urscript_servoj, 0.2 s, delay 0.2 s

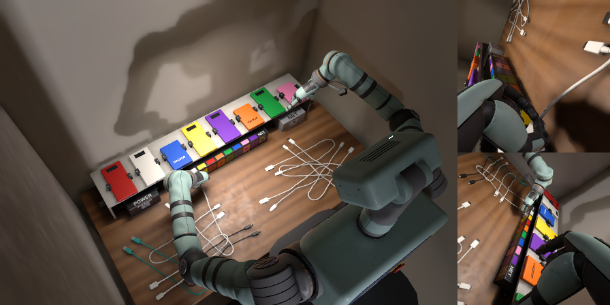R joints 41 54 -16 93 120 -102 -16, 495 -268 1047, 8 -2 -100, 25 97 0, 61, tips 13 -11 103, 13 89 104, 5 37 62. L joints 36 25 -26 70 88 -74 -60, 533 140 829, 31 0 -95, 1 100 0, 0, tips 17 -31 91, 16 -45 92, 5 -37 55. Torso joints 318. Base. Camera -61 446 2074, 44 -32 -84, -56 -83 2
servoj([0.7189, 0.9401, -0.2866, 1.6174, 2.0914, -1.7749, -0.2784]) # right
rq_move(63) # right
set_thumb([0.013, -0.011, 0.103]) # right
set_index([0.013, 0.089, 0.104]) # right
set_middle([0.005, 0.037, 0.062]) # right
servoj([0.6264, 0.4414, -0.4560, 1.2148, 1.5393, -1.2919, -1.0534]) # left
rq_move(255) # left
set_thumb([0.017, -0.031, 0.091]) # left
set_index([0.016, -0.045, 0.092]) # left
set_middle([0.005, -0.037, 0.055]) # left
set_torso([0.318])
set_base([0.000, 0.000, 0.0000])

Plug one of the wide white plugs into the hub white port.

servoj([0.7253, 0.9350, -0.2912, 1.6082, 2.0889, -1.7766, -0.2795]) # right
rq_move(64) # right
set_thumb([0.013, -0.010, 0.103]) # right
set_index([0.014, 0.089, 0.104]) # right
set_middle([0.005, 0.037, 0.063]) # right
servoj([0.6411, 0.4398, -0.4466, 1.1769, 1.5516, -1.2903, -1.0772]) # left
rq_move(254) # left
set_thumb([0.019, -0.055, 0.073]) # left
set_index([0.022, -0.022, 0.072]) # left
set_middle([0.005, -0.038, 0.053]) # left
